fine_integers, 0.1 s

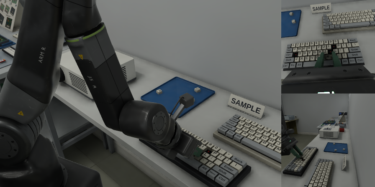R 305 -327 50, 60 -20 -77, -32 -95 0, 26. Camera -225 -534 573, 72 46 -52, 49 -87 -10
30506,-32650,5034,28211,-4665,10091,2555

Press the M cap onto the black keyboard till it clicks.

30612,-32353,5273,28330,-4789,10244,2555
